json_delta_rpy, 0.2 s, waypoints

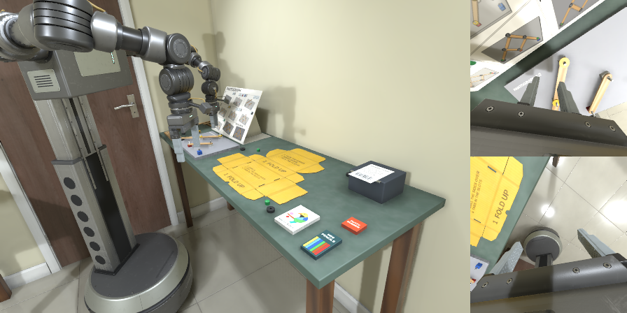R 552 -212 999, 0 0 -100, 0 -100 0, 110. L 397 461 890, 0 0 -100, -5 -100 0, 37. Base. Camera 890 -866 1261, -26 89 -38, 97 24 -10

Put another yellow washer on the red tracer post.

{"right": {"position": {"x": -0.2, "y": 0.5, "z": 0.3}, "rotation": {"roll": 0.0, "pitch": -0.1, "yaw": 0.0}}, "left": {"position": {"x": -40.9, "y": 34.5, "z": -4.2}, "rotation": {"roll": 0.0, "pitch": 0.0, "yaw": -9.0}}}
